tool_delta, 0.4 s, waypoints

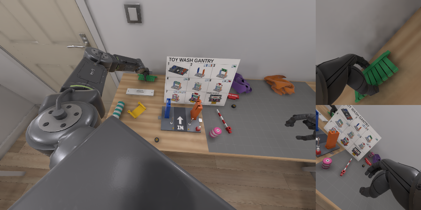R 491 365 131, 0 100 0, 2 0 100, 34, tips 13 16 104, 20 62 105, 5 62 105, -8 34 55, -18 33 50. L -94 596 666, 0 100 0, -19 0 -98, 55, tips 12 -7 105, 20 -75 105, 6 -75 105, -8 -33 52, -18 -33 46. Base. Head 36 56. Camera 623, 0 83 55, 100 0 0

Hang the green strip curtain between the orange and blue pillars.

R501500500t500500500i500500500m500500500r500500500l500500500 L541553470500500535486t501478497i499512500m500512499r500500498l500499497 B500500500
